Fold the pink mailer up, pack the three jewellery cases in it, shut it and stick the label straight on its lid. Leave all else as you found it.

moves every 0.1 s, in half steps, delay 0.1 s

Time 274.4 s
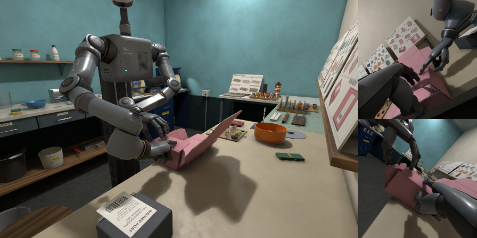C518 R484596385522594525562466571000t535577595i533643596m506540565r487538559e401529408 L474582420543587476424550542060t517491624i527415625m506415625r484415621e487539514

hold
hold
R485482485496504504500
R472458470493508508500i499493507
R453454455487516515500i499496504
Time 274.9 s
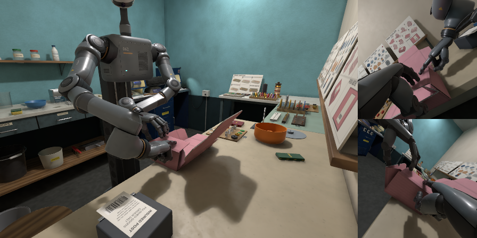C518 R483594384522594525563467570000t535577595i533641598m506540565r487538559e399528408 L474583420543587476424549542060t517491624i527415625m506415625r484415621e487539513

R442458446480524521500i500502497
R438470443478528523500i501505494
R444486448480532521500i501505495e439466490
R465522463489534513500e458486501
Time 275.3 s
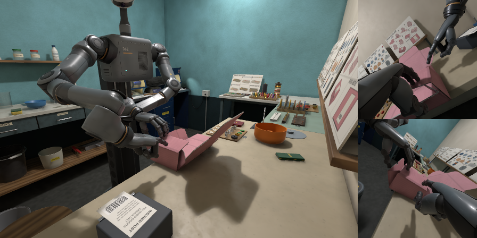C518 R471586372511599509577486562000t535577595i533639600m506540565r487538559e384522405 L474582420544587476424550542060t517491624i527415625m506414625r484415621e487539513

R485556479498534504500
R503568490500532498500 Lm500502500
R516564495500528496500
R534548496502520494500
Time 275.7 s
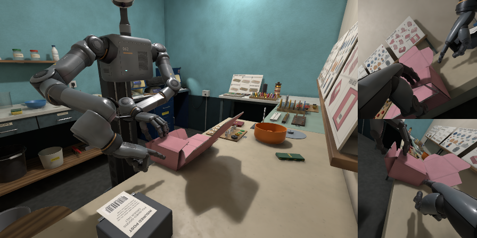C518 R466595366507600503591493540000t535577595i533643597m506540565r487538559e378523407 L474582420544587476424550542060t517491624i527415625m506414625r484415621e487539513

R548534497503514492500
R554526498501510492500 Lm500502500
R552522500500508494500
R550516502500500496500 Lm500502500
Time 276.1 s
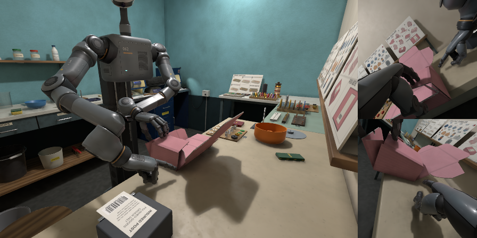C518 R475604365512599504595488528000t535577595i533643597m506540565r487538559e386529409 L474582420544587476424550542060t517491624i527415625m506415625r484415621e487539513

R546510505500490496500
R543504509498480498500
R537502511500476498500
R515504517505484490500 L504502496m500503500
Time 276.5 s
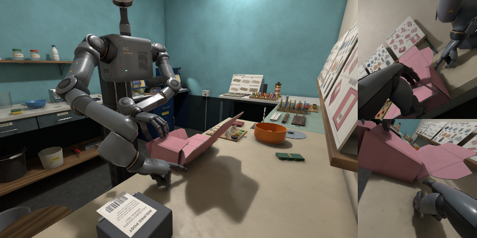C518 R486606366514599505593485535000t535577595i533643597m506540565r487538559e399530409 L474582420544587476424550542060t517491624i527415625m506415625r484415621e487539513

R490506521507496482500 L509502491e509490491
R476502520507500484500i500500499 L509500489e511484487
R477494516i500502497 L507500490e509486489
R479492517500500496500i500503496 L509502491m500501500
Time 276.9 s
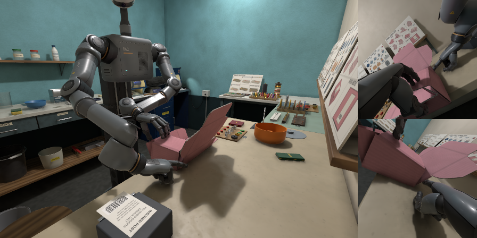C518 R486607370523597510588475540000t535577595i533642597m506540565r487538559e399532411 L476582418544587476424550542060t516492623i527415625m506416624r484415621e489537512

R483494517i500503495 L513502491t501498500m500499500
R489496511i500502497 L513500491
Ri500501499 L511502489t502497500
R500498502i500498504 L509502489t502497501m500499501e503490492
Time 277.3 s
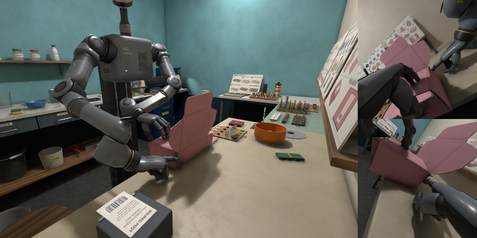C518 R483606373524597510588474539000t535577595i534644594m506540565r487538559e392533411 L478583416544587476424550542061t516493623i527415625m506417624r484415621e489536510

Ri499496505 L509502489e507486490
Ri499496506 L511502491t501497500m500499500e507486490
R500500500500498500500i499496505 L511502491t501497500e507488490
Ri500498502 Le504492494
